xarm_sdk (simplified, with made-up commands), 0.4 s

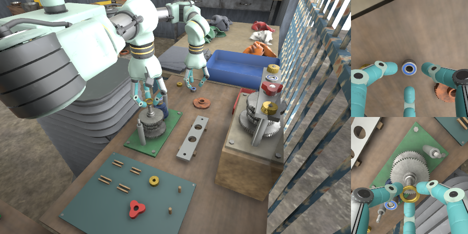R 359 -57 147, 0 0 -100, -99 -12 0, 25, tips 0 -20 146, 18 10 146, -19 11 146. L 414 257 45, 0 0 -100, 99 12 0, 42, tips 0 29 146, 25 -15 147, -25 -15 147. Base. Camera 620 -465 494, -29 69 -66, 93 37 -2
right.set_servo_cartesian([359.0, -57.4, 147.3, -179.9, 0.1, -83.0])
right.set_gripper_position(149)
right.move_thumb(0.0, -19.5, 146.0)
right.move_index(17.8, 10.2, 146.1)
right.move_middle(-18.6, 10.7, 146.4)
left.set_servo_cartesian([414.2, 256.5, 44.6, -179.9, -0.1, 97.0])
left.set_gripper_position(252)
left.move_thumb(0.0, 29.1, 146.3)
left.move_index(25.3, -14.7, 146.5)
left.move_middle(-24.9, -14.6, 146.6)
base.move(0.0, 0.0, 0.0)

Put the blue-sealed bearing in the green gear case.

right.set_servo_cartesian([360.2, -59.6, 126.0, -179.9, 0.2, -83.0])
right.set_gripper_position(60)
right.move_thumb(0.0, 0.5, 136.0)
right.move_index(-7.2, -4.8, 130.1)
right.move_middle(6.6, -4.3, 130.3)
left.set_servo_cartesian([413.3, 256.3, 22.7, -179.9, -0.1, 97.1])
left.set_gripper_position(256)
left.move_thumb(0.0, 29.3, 146.4)
left.move_index(25.0, -14.6, 146.0)
left.move_middle(-24.8, -14.3, 146.1)
base.move(-0.1, 0.2, 0.0)
